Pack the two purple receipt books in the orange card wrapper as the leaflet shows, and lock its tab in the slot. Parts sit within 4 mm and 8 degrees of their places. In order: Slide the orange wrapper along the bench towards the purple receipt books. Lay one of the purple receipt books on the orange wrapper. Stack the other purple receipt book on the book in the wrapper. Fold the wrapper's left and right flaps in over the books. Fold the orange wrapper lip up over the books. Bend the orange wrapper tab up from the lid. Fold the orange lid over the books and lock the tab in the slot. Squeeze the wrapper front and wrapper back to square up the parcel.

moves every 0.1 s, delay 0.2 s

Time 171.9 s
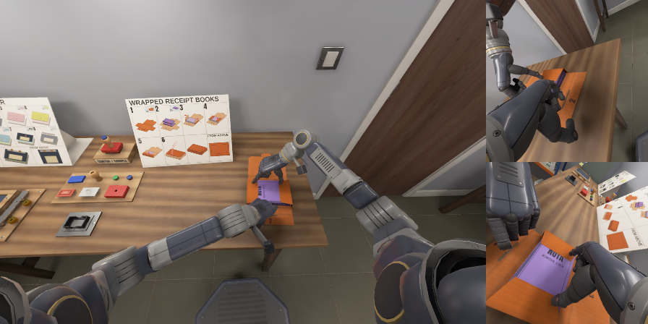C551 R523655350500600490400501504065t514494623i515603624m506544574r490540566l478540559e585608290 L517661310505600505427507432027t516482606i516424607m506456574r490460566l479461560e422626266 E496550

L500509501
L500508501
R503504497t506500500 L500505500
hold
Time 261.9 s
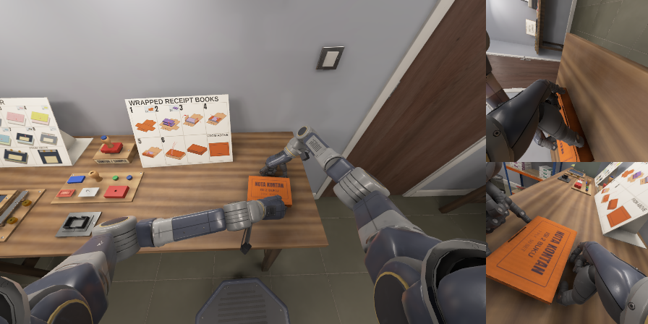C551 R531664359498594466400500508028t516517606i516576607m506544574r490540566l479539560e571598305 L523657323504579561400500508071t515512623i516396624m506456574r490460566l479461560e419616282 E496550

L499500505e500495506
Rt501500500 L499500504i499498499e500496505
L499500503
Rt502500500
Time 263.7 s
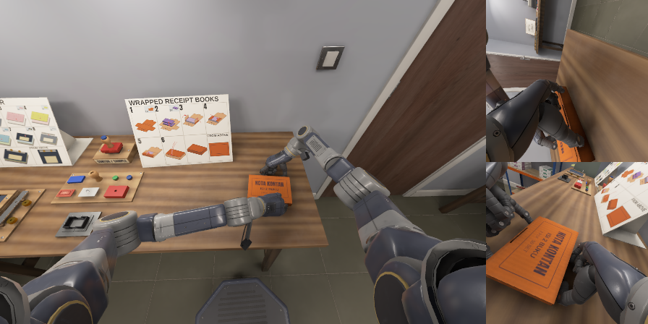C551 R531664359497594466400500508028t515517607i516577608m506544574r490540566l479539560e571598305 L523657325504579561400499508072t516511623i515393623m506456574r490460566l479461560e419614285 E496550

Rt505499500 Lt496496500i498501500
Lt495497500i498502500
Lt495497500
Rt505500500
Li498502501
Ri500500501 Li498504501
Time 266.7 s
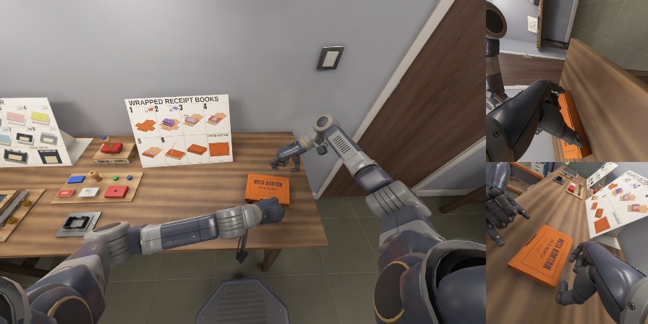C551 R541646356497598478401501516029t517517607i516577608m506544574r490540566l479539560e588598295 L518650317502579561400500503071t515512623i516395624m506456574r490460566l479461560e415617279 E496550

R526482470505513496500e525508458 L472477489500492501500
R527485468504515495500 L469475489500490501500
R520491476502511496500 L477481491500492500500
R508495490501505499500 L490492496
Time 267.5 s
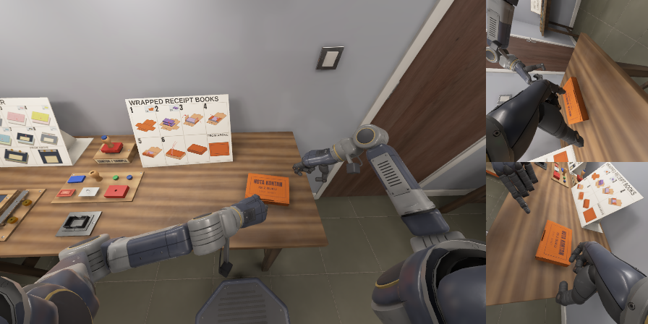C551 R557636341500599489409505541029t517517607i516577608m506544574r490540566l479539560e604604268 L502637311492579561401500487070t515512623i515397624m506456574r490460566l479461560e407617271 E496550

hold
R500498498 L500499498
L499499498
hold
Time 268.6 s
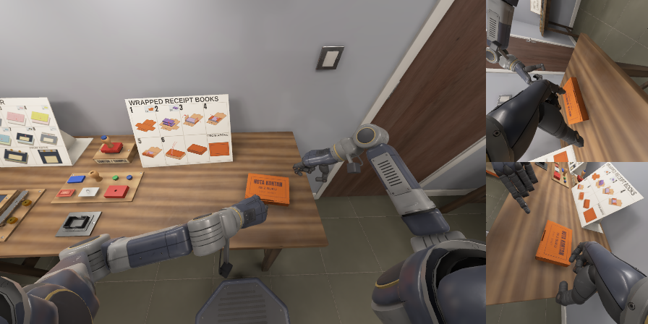C551 R557635340500599489409505541029t517517607i516577608m506544574r490540566l479539560e604604268 L502637311492579561401500487070t515512623i515397624m506456574r490460566l479461560e407617271 E496550

hold
hold
hold
hold
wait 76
done
